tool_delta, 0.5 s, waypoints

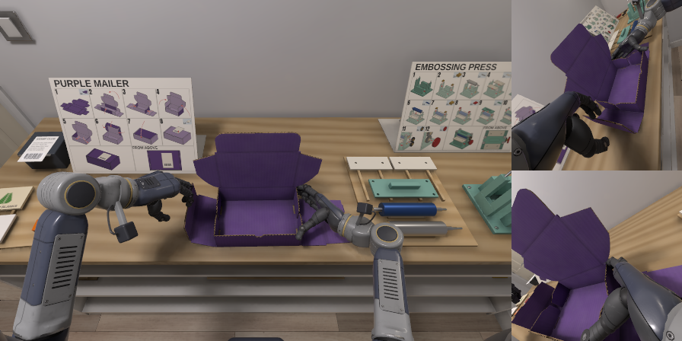R 97 598 359, -96 29 1, 4 10 99, 96, tips 18 -38 105, 21 130 107, 4 131 108, -13 131 104, -30 124 84. L -190 523 320, 7 99 11, -72 12 -68, 43, tips 16 -17 124, 23 -75 125, 6 -74 124, -10 -40 65, -21 -39 59. Base. Head 0 50. Camera 658, 0 77 64, 100 0 0

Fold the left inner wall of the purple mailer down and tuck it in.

R496500503500500499500t493502501i500496502m500499500r500500500l500501499 L458503515543483555507t499502500i500495500m500495501r500500501l500500501 B500500500
